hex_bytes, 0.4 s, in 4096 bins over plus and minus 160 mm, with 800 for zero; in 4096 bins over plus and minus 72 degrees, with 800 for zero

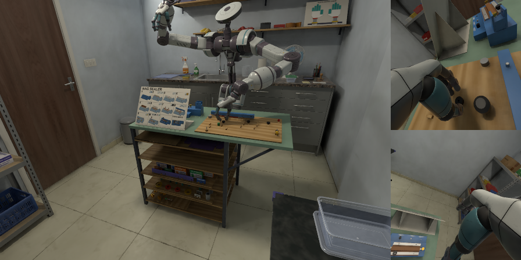R -244 -99 1715, 0 100 0, -63 0 -78, 119, tips 21 -14 152, 30 130 154, 6 130 155. L 188 525 1368, 1 100 -1, 99 -1 14, 32, tips 21 -32 153, 34 -85 154, 9 -84 155. Base. Camera 1395, -2 41 91, 100 4 0

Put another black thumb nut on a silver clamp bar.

8008008008008008000008008008008008008008008008007FE808895800800800D8A8027C5800800845800800858801800800800
